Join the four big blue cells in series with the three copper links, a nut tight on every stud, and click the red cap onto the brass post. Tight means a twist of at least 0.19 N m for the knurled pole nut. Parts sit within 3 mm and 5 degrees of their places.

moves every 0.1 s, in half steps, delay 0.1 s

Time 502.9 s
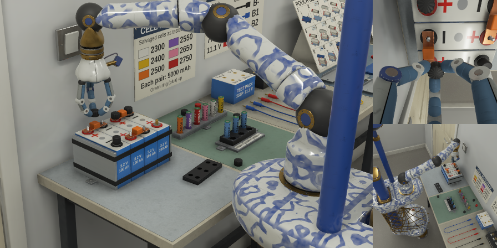C525 R438671627501600499537499407018t500484646i516509646m485508646e519608619

R483522496
R494514501
hold
hold
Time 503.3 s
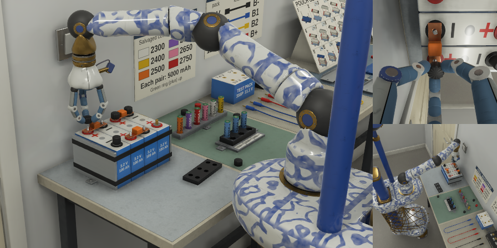C525 R436674626500600500537500407018t500484647i516509646m485508646e516611618

R502498501
hold
R500502500i484490491
R498506499
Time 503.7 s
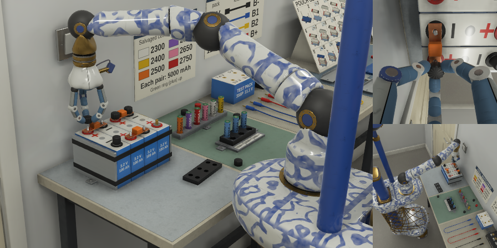C525 R436674626500600500536500407018t500484647i516509646m485508646e517610618

R499508497
R501506498
R500508500
R500510500
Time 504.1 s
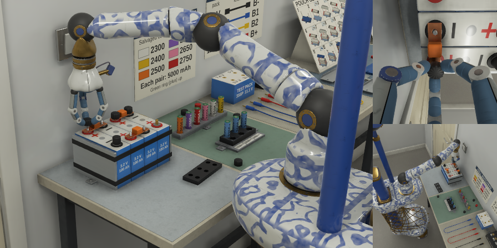C525 R436676626500600500536500407018t500484647i516509646m485508646e516611618

R500510500
R502508501
R500510500
R500510500
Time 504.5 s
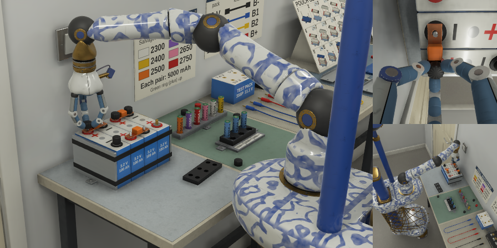C525 R436678626500600500536500407018t500484647i516509646m485508646e517612618

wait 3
Rt500506497i492496496m508495496
Rt500499500i499500500m501500500
Ri501500500m499500500
Rt500498500i501500500m499500500
Rt500498500i502501500m499501500
Rt500497500i502501500m498501500
Ri502501500
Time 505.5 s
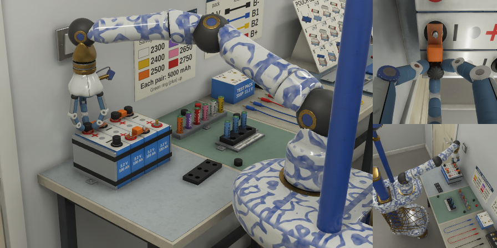C525 R436679626500600500536500407024t500481647i518510646m482510647e517612619

Ri501500500
Rt500498500
Rt500499500
R500490500
R500472500i500501500
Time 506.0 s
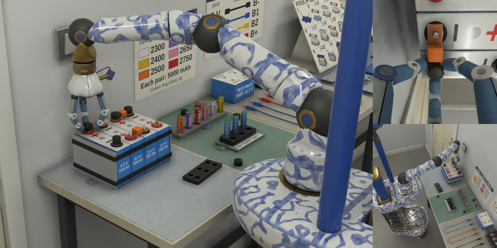C525 R436679626500600500536500407027t500478647i519510646m481510647e517612619

R501468498t500506500i495498500m505497500
R504478498t500511500i490495500m509495500
R503492499500478500500t500503499i497498499m504498499
R500498500500440500500t500507496i491495495m510495495e501508506
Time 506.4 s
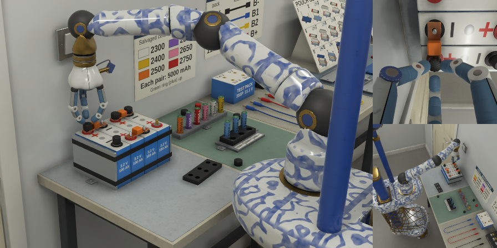C525 R436673626500600500542500409013t500486647i513507646m487507647e517610618

R500500500500414500500t500503500i497498500m504498500
R500500500500406500500t500503500i497498500m503498499
R501500498500426500500t500505498i494496497m506496496
R500500500502464501500t500500501i500500501m499500501
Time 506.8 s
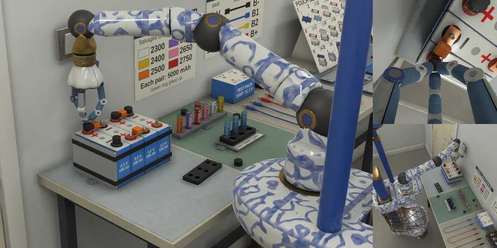C525 R436673626500600500587500450002t500490645i508505644m493504644e517612619

Rt500502499i498499499m502499499
R500498500500500500500t500498502i502502503m497502503
Rt500501500i499499500m501500500
Rt500506497i493496496m507496496
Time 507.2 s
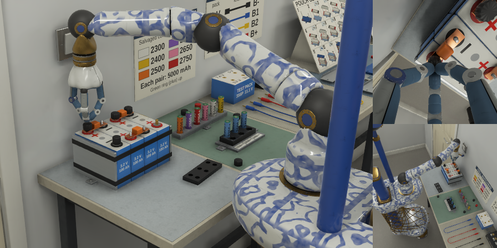C525 R436673626500600500589500454004t500490646i509505646m492505645e517611619

R501506498t500499501i501500501m499501501
R501518498
R500520500500524500500e500512507
R500512500500568500500
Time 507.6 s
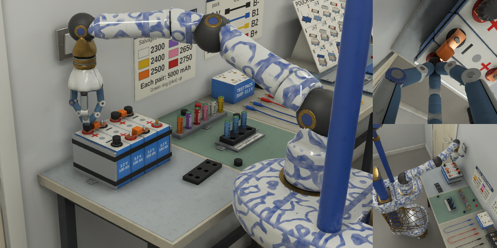C525 R436675626500600500588500452003t500490646i508504646m492505646e517612619

R502512501498600499500i501501501
R502510501498610499500
R502510501498612499500m499501501
R502510501498612499500i502502501e498496496
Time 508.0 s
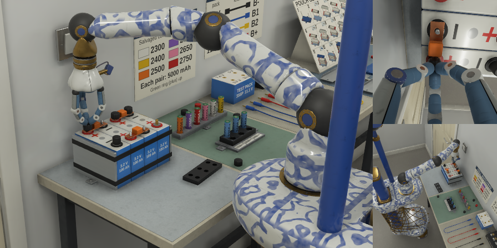C525 R436675626499600500525500403003t500490646i508504646m491505646e517610618

R500510500499612497500t500498501m499501501e497500493
R500510500499612497500
R502510501498612499500
R502510501498612499500t500497501i503502501m498501501
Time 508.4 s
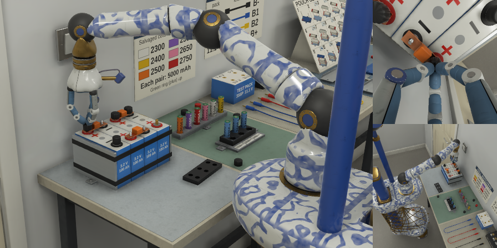C525 R436675626499600500445500416003t500491646i508505646m491505646e517608616

R502510501498610499500i503502502
R500510500498612499500t500497502e499496494
R502510501498612499500t500497502e499496494
R502510501499612497500t500496502i503502502m498501502e496494491
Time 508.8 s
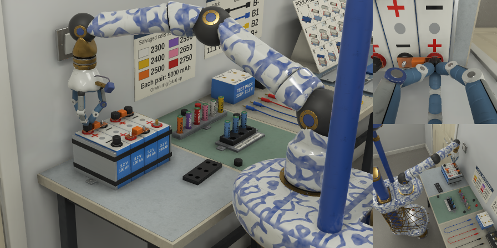C525 R436675626499600500401499483004t500491646i509505646m491506646e516606614

R501510498501612498500m497500502e496492491
R500510500500612500500e498492489
R500512500498610499500e499496487
R500512500498610499500t500495502i503502502
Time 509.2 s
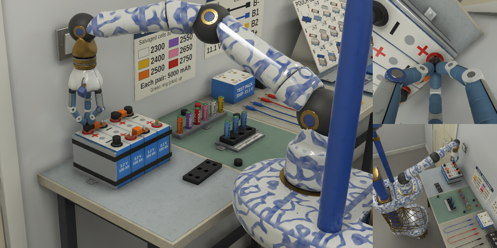C525 R436675626500600500421500561004t500490646i509505646m492506646e515604611

R500512500498612499500m496499502
R501512498500612500500
R501510498500612500500i503503502
R501512498498612499500
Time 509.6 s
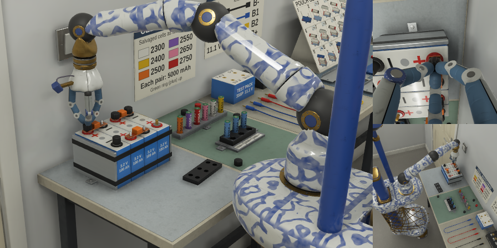C525 R436675626499600500481500598004t500489646i509504646m492506646e515602609

R500512500498586499500m495499502
R500510500500542500500t500496502i503504502e499502502
R501510498500512500500
Rm494500502
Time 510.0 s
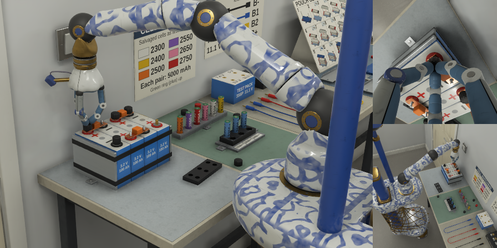C525 R436675626499600500530500595004t500489646i509505646m492505646e515601607

hold
R500506500
R500496500t500496502
R501490498501476498500t500496502i503504502
R500492500500432500500t500501500i502502501
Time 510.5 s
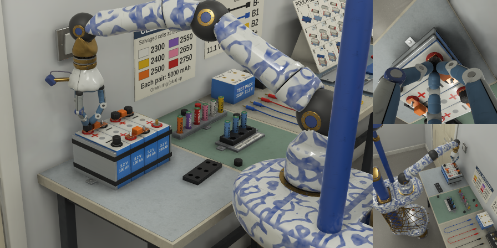C525 R436675626499600500530500595009t500487648i510507647m489505647e515601607

R500496500500402500500t500503499i499498499m502500499
R500500500500392500500i498497499m504500499
R500500500500390500500t500502499i498497499
R500500500500390500500i498499499e503512518
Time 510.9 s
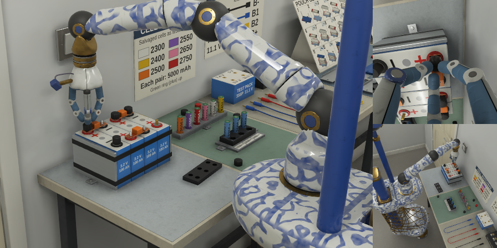C525 R436674626500600500467500595009t500488647i511507648m488505647e515601609

R502500501500390500500
R500500500500390500500
R500500500500390500500
R500500500502390501500
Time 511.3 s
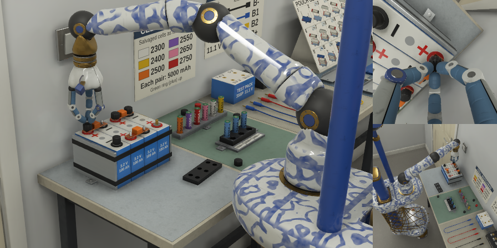C525 R436674626500600500408500540006t500489647i509506647m490505647e516603612

R500500500502390501500e503512514
R500500500501390498500
R500500500501390498500
R500500500500390500500
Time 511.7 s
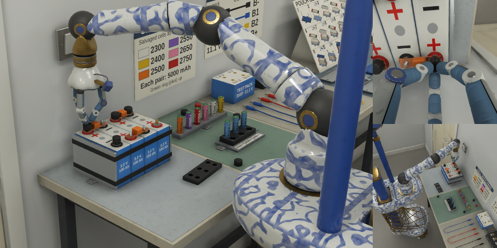C525 R436674626500600500413500451006t500489647i509506647m490505647e516606615

R501500498500390500500
R502500501500390500500e503514514
R500500500500390500500
R500500500500390500500
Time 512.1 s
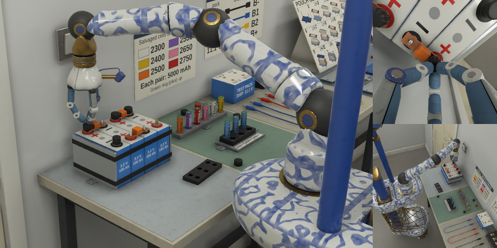C525 R436674626500600500477500403006t500489647i509506647m490505647e517609617

R500500500502390501500
R500500500502390501500
R500500500500390500500e501514510
R500500500500390500500
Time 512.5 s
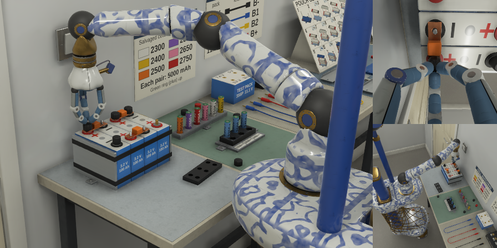C525 R436674626500600500556500417006t500489647i509506647m490505647e517611619

R500506500500416500500
R501516498500458500500
R500518500500514500500
R501512503500568500500
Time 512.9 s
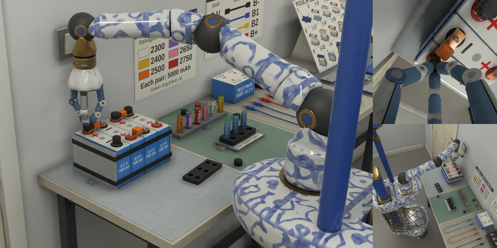C525 R436675625500600500588500452005t500489647i509505647m491505647e517612620

R501512503500600500500e500498500
R501512503500612500500
R501512503498614499500
R502512501499614497500
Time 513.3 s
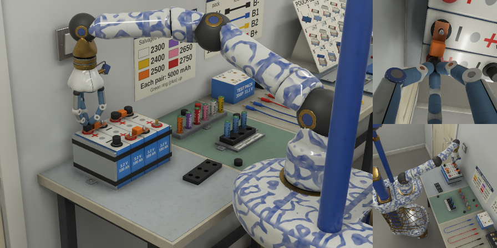C525 R436675626499600500535500406005t500490646i509505646m491506647e517610618

R502512501499612497500
R502512501498612499500e499494494
R502512501498614499500m499500500e498498496
R502512501499614497500t500499501e498496492
